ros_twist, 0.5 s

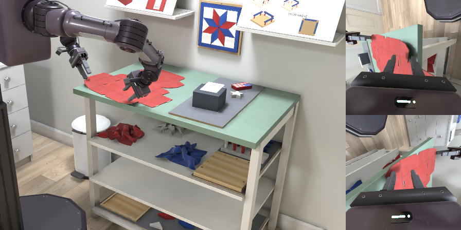R 437 -182 48, -1 72 -69, 0 69 72, 40. L 433 142 49, 0 -73 -69, -1 69 -73, 40. Base. Camera -592 -1503 730, 64 64 -42, 72 -69 4

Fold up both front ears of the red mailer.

right_twist: {linear: {x: -0.001, y: 0.034, z: -0.014}, angular: {x: -0.25, y: 0.00, z: 0.00}}
right_gripper: {position: 0.040}
left_twist: {linear: {x: 0.000, y: -0.036, z: -0.016}, angular: {x: 0.24, y: 0.00, z: 0.00}}
left_gripper: {position: 0.040}
cmd_vel: {linear: {x: 0.000, y: 0.000}, angular: {z: 0.000}}
